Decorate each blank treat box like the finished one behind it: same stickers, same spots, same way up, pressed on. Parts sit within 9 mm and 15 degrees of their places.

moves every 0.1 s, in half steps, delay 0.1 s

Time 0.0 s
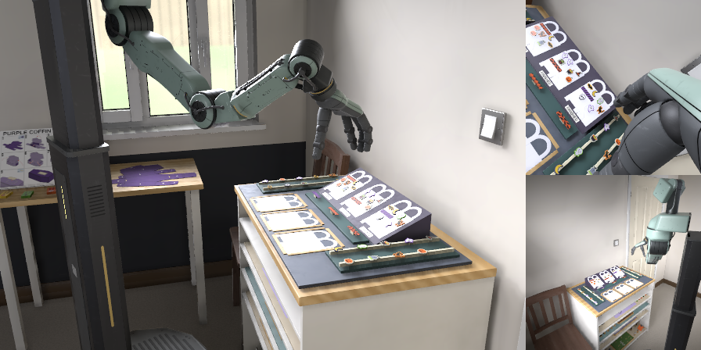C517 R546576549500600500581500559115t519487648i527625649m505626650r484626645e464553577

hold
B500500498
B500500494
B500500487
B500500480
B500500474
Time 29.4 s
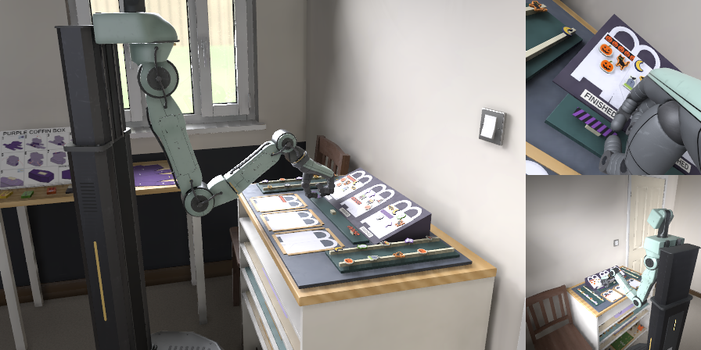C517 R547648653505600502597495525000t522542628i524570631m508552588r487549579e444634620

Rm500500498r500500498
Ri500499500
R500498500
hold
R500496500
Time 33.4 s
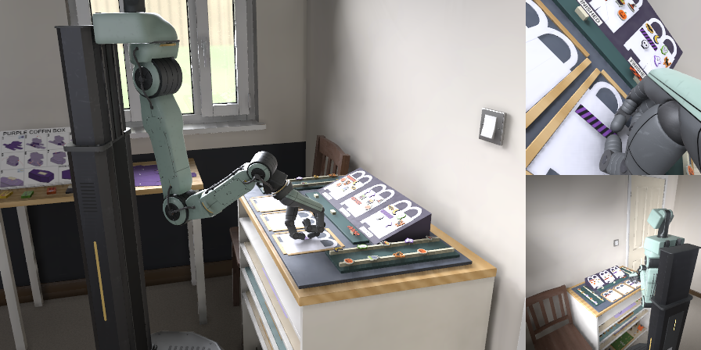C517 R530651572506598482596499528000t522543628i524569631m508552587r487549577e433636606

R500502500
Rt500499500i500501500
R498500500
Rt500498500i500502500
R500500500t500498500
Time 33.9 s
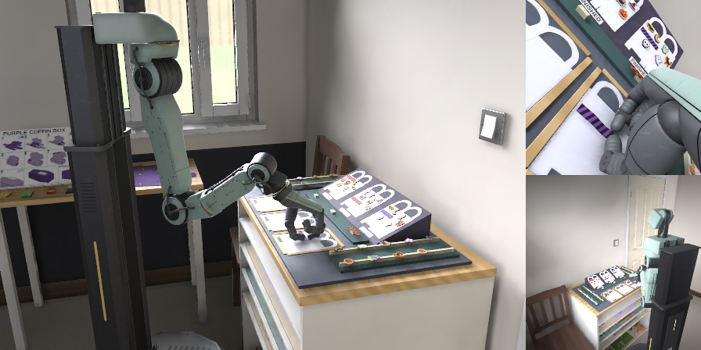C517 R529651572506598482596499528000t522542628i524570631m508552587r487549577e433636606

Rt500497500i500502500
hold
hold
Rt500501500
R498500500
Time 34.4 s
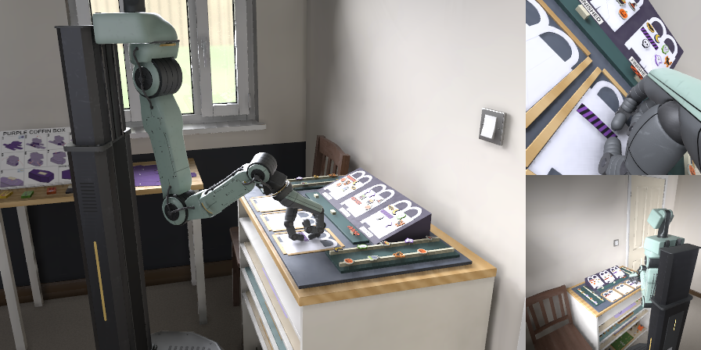C517 R529651572506598482596499528003t522540628i524572631m508552587r487549577e433636606

hold
hold
hold
R500500498502500500500t500498500i499503500
hold
R498500498502500500500t500498500
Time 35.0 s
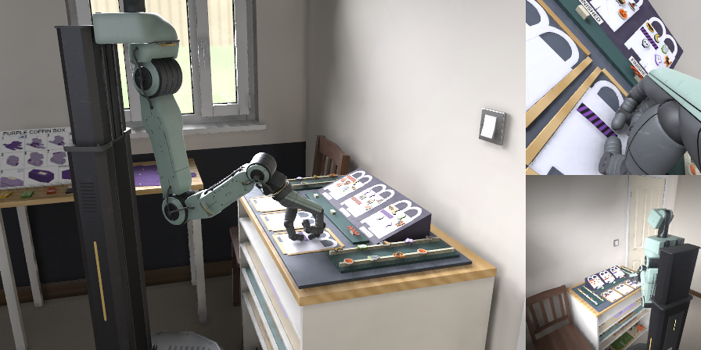C517 R529651572506598483596499528004t522540628i524574631m508552587r487549577e433636606

hold
R498500498
R500500496m500500502r500500501
R502500496
R502500496m500500501
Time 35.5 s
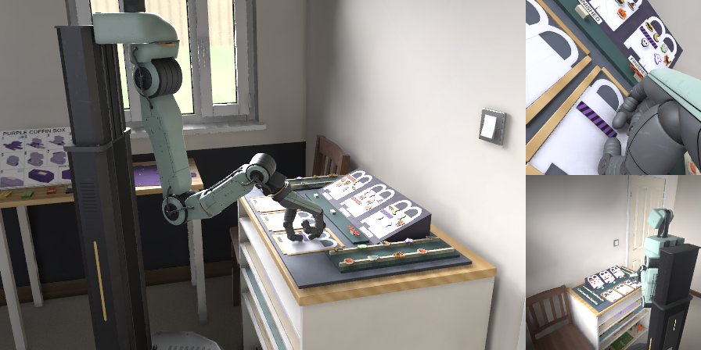C517 R529651571506598483596499528006t522539628i524575631m508552588r487549578e433636606

Rr500500501
hold
hold
R500498496
R502498492
R502498490m500500501
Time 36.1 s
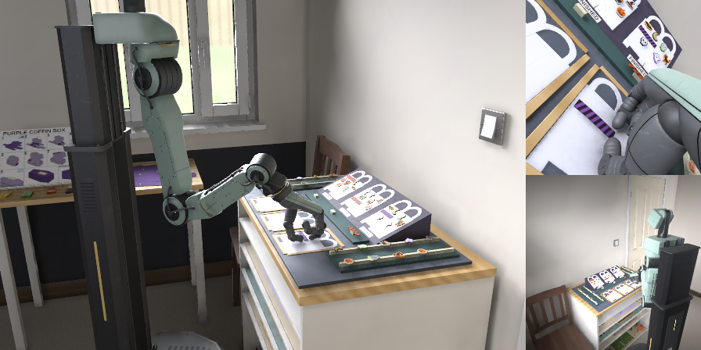C517 R529651570506598483596499528006t522539628i524575631m508552588r487549578e434636605

R502500490r500500501
R502500490
R502498490
R502498490m499501501
R502498492
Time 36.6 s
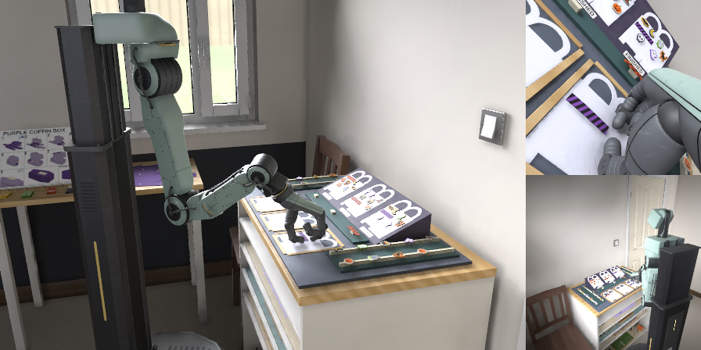C517 R530651567506598483596499528006t522539628i524575631m508552589r487549579e435635604

R502496496
R502494498
R500494498
hold
hold
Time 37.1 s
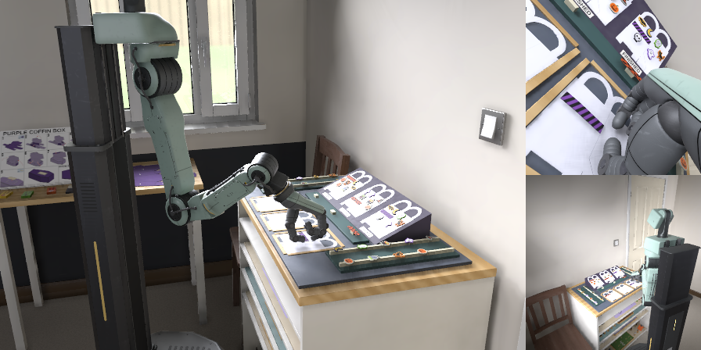C517 R530649566506598483596499528006t522539628i524575631m508553590r487549579e436635603

hold
R496498520506500502500t500503501i500496500
R492496540512500506500t500504501i500495500
R488498556514500506500i500495500
R485500566516500506500t500503500i501495500
R486504554516500506500t500503500i501495500
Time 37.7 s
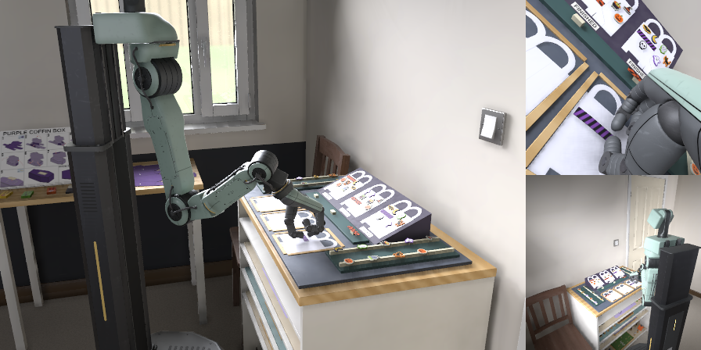C517 R528649576503600492596500528000t522542629i524570631m508553590r487549579e435636605

R492508534512498504500t500503500i501495500
R498514516508500502500t500504500i500495500
R500520504504500502500t500504500
R500514500t500505499
R498508500t500500499i500499500
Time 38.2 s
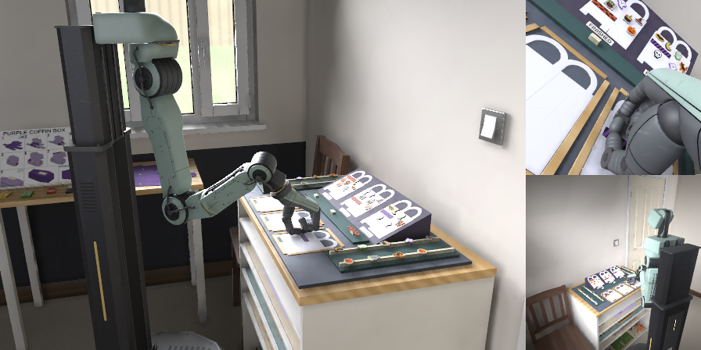C517 R526652583500600500596500529000t522547629i525563630m508553590r487549579e433636606

R498498500t501501499i501498500m500500497r500500498
R500490496m500500496r500500497
R506490476i500498499r500500496
R510496462i500498499m500500496r500500497
R506508472t500502499r500501497
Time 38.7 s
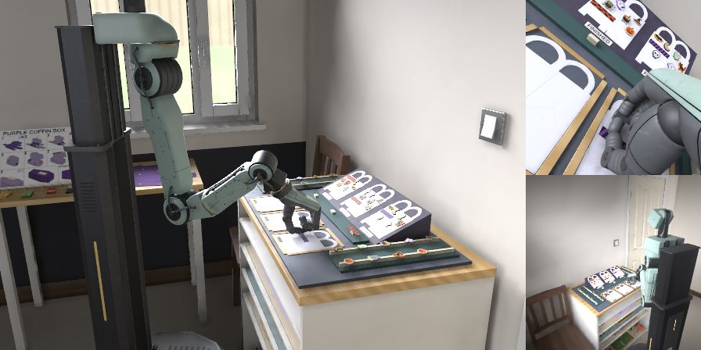C517 R527650581500600500596500529000t522547629i526563631m508553586r487549576e435636605

R502516490
R500514500m500500499
R498506502
R500498502
R502488498
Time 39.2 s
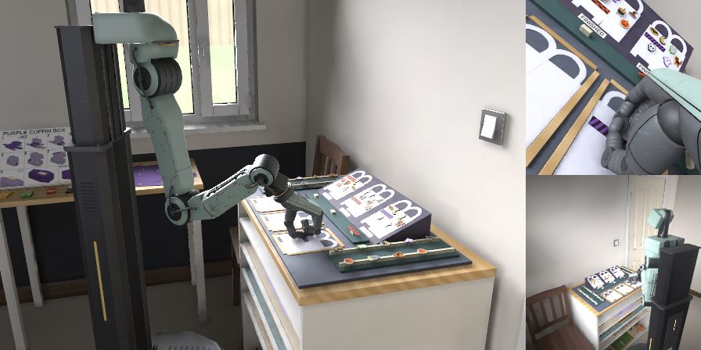C517 R527652578500600500596500529000t522547628i526562630m508553583r486550573e436635604

R506488478
R508496462
R506510474
R502518490
R500512500
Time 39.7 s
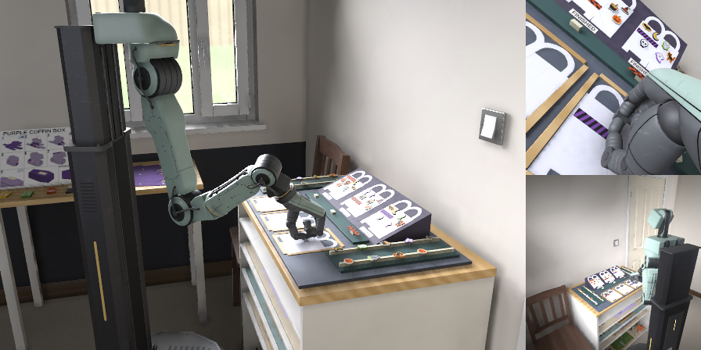C517 R529652572500600500596500529000t522547629i526562630m508553583r486550573e439635601

hold
hold
R500496500
R504486500i500499500
R526478498500502500500t500498500i499503500m500500502r500500502
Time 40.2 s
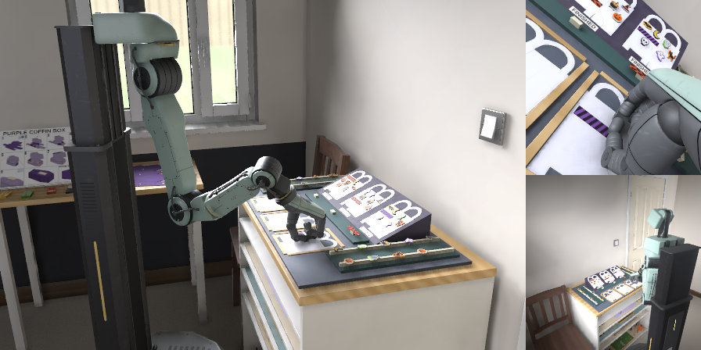C517 R529651572500600500596500529000t522547628i526562630m508553583r486550573e439635601

R554476492500506500500t500492501i498511501m500500503r500499504
R582478485500514498500t500488500i498515500r500499506
R600482483500520498500t500489500i498513500m500500503
R604484481498524498500m500500503
R606486481498526496500i500502500
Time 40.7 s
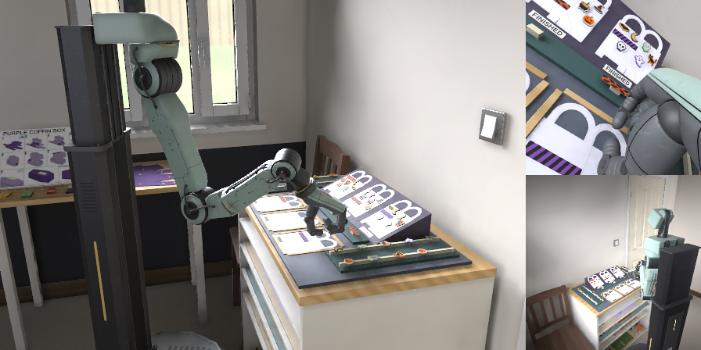C517 R546646569500600500598500519009t522536629i523577630m508553586r487548579e452630595

R606488483500528496500m500500502
R606490483500530496500
R606490481498528494500
R606492481498526494500
R606494483498526496500
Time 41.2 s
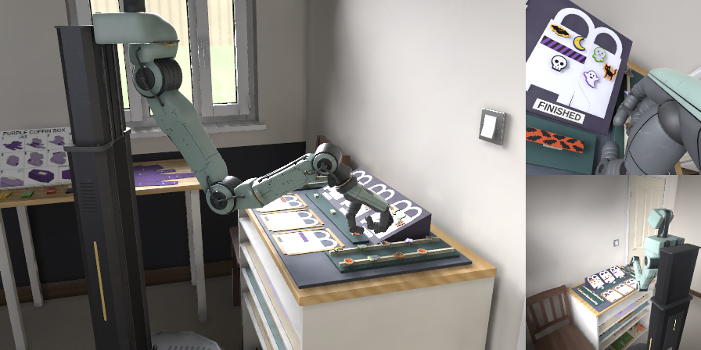C517 R579643563501600500600499491013t522534629i523579631m508553589r487549580e476618591

R600496483498522496500
R578502487498514496500
R552508492
R524506496498502496500
R506502498
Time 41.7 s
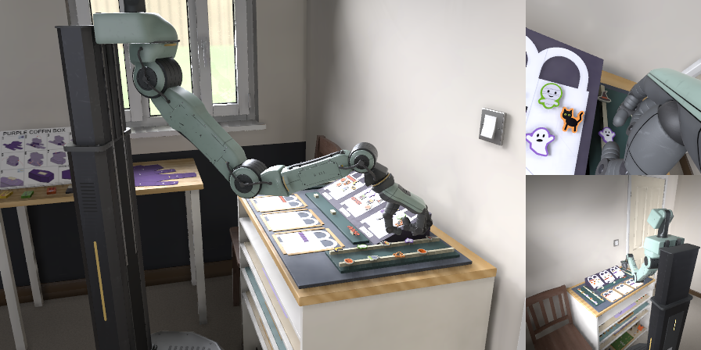C517 R599643560502600499597498478013t522534629i523579631m508553589r487549580e489607590

hold
hold
R500512498500502500500
R500522496
R498520498
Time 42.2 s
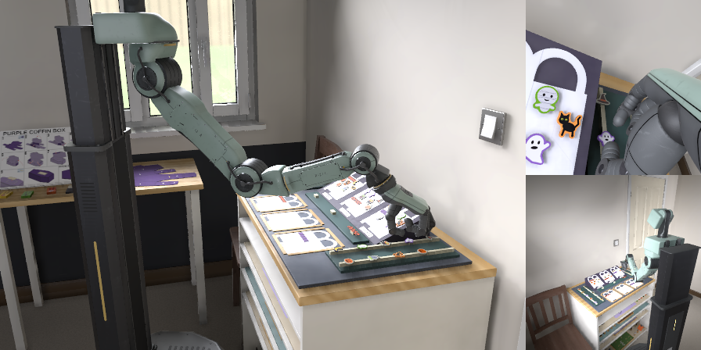C517 R600645560503600499597497476013t522534629i523579631m508553589r487549580e488608590

R500512498t500502500i500498500
R500506500t500505500i500495500
R500502500
R500502500i500495500
Rt500497500i501494500
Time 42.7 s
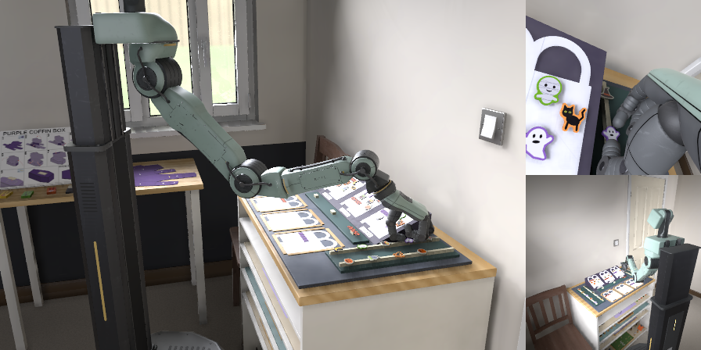C517 R600647559503600499597497476008t522537629i523576631m508553589r487549580e488608590

hold
Ri501494499
Rt500501499i500498498r500500499
R498498502i500498498m500500497r500500497
R498496500t500504499m500500496r500500496
